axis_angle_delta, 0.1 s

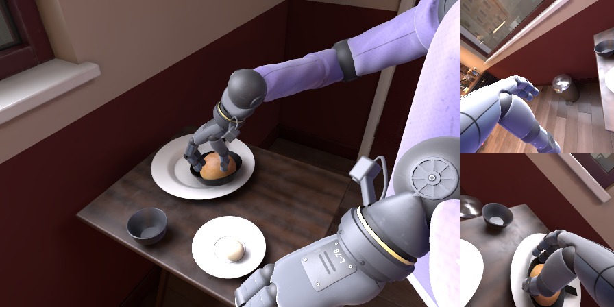R 427 -428 889, -10 9 -99, 81 -57 -14, 42, tips 16 12 106, 26 69 107, 7 69 107. L 413 -26 1010, 0 0 -100, -100 0 0, 83, tips 17 11 104, 26 -92 107, 7 -92 107. Camera 515 132 1364, -18 -76 -62, -97 24 -2

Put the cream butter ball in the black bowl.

right position: -0.4 5.2 -0.5; rotation: -0.21 -0.32 0.92 6.5; gripper: 4.9; thumb: 0.0 -0.5 0.0; index: 0.0 0.4 0.0; middle: 0.0 0.4 0.0
left position: 0.0 0.0 0.0; rotation: -0.71 -0.70 -0.08 0.1
